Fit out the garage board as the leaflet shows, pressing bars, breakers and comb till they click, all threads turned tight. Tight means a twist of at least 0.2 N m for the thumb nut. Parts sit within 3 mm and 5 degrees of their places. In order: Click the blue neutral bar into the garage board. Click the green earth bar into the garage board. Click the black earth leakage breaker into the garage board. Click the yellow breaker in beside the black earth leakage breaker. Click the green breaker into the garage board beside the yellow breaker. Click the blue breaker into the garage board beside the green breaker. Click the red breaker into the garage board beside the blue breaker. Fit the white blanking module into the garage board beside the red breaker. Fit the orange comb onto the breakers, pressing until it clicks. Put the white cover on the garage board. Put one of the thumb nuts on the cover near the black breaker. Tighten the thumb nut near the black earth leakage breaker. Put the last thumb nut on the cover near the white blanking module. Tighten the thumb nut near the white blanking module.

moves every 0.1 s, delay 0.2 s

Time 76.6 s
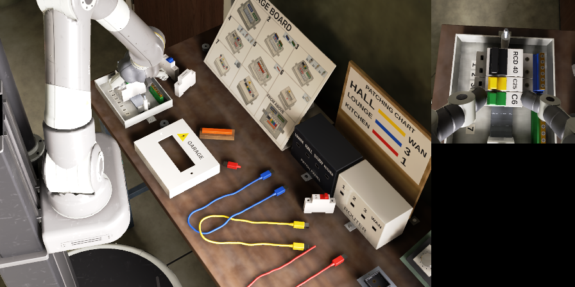C552 R439860592474588541585500553037t500469674i530594677m500530677r470594676e426718518

Rt500516496i500500501m500475492r500499500
Rt500510498i500495502m500483495r500495502
Rt500506499m500490498
R499500500t500502499i500498500m500496499r500499500
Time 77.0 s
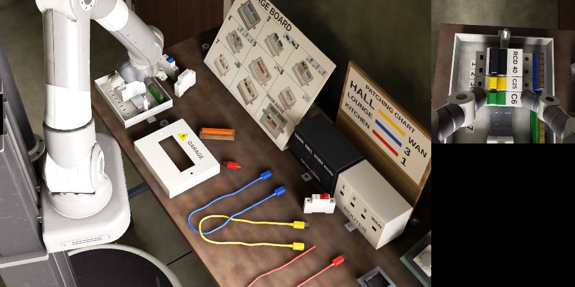C552 R440860592476588540585499553038t500468675i530591678m500530678r470591678e426717517

R500501500t500500499i500503499m500500499r500503499
Rt500498500m500501500
Rt500497500m500502500
R500498500t500496500m500503500
